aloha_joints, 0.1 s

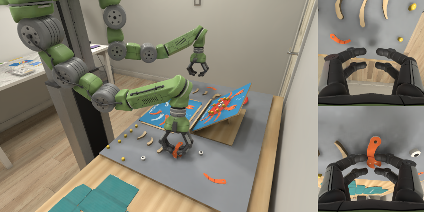R joints -18 24 16 69 106 139 124, 584 -123 23, 9 -33 -94, 97 25 0, 15, tips 18 -16 130, 18 16 131, -18 15 131, -18 -16 131. L joints 40 -6 72 45 123 144 89, 427 484 78, 0 0 -100, -100 -10 0, 19, tips 18 18 131, 18 -18 131, -18 -18 130, -18 17 130. Torso joints 691. Base. Camera 845 -610 580, -47 71 -53, 85 52 -6
[0.693, -0.106, 1.256, 0.789, 2.143, 2.521, 1.546, 0.15, 0.018, 0.018, 0.131, 0.018, -0.018, 0.131, -0.018, -0.018, 0.130, -0.018, 0.017, 0.130, -0.315, 0.417, 0.278, 1.199, 1.848, 2.423, 2.162, 0.12, 0.018, -0.016, 0.130, 0.018, 0.016, 0.131, -0.018, 0.015, 0.131, -0.018, -0.016, 0.131, 0.691, 0.000, 0.000, 0.000]

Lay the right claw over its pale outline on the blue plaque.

[0.693, -0.106, 1.256, 0.789, 2.143, 2.522, 1.546, 0.15, 0.018, 0.017, 0.131, 0.018, -0.017, 0.130, -0.018, -0.018, 0.130, -0.018, 0.017, 0.130, -0.315, 0.417, 0.278, 1.199, 1.848, 2.423, 2.162, 0.05, 0.018, -0.010, 0.130, 0.018, 0.011, 0.131, -0.018, 0.010, 0.131, -0.018, -0.010, 0.131, 0.691, 0.000, 0.000, 0.000]
